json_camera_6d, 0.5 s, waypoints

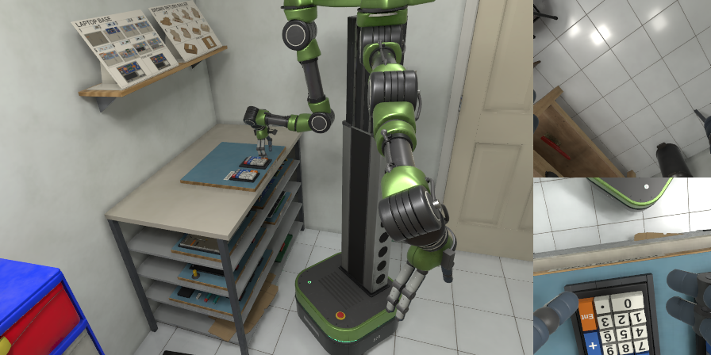R 3 -130 1860, 20 89 40, -40 45 -80, 66, tips 0 -42 141, 12 41 142, -12 41 142. L 309 228 699, 10 86 50, 87 -32 38, 126, tips 0 75 145, 12 -74 147, -12 -74 147. Base. Camera 906, -10 -86 -49
{"right": {"position": [0.003, -0.130, 1.860], "rotation": [0.896, -0.004, -0.444, -0.395, 0.449, -0.801], "gripper": 0.066, "thumb": [0.000, -0.042, 0.141], "index": [0.012, 0.041, 0.142], "middle": [-0.012, 0.041, 0.142]}, "left": {"position": [0.309, 0.228, 0.699], "rotation": [-0.486, -0.396, 0.779, 0.868, -0.318, 0.380], "gripper": 0.126, "thumb": [0.000, 0.075, 0.145], "index": [0.012, -0.074, 0.147], "middle": [-0.012, -0.074, 0.147]}, "base": [0.000, 0.000, 0.000]}

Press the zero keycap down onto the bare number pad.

{"right": {"position": [0.018, -0.154, 1.856], "rotation": [0.865, -0.053, -0.499, -0.415, 0.486, -0.769], "gripper": 0.066, "thumb": [0.000, -0.042, 0.142], "index": [0.012, 0.041, 0.143], "middle": [-0.012, 0.041, 0.143]}, "left": {"position": [0.308, 0.228, 0.699], "rotation": [-0.486, -0.397, 0.778, 0.868, -0.319, 0.380], "gripper": 0.126, "thumb": [0.000, 0.075, 0.145], "index": [0.012, -0.074, 0.147], "middle": [-0.012, -0.074, 0.147]}, "base": [0.000, 0.000, 0.000]}
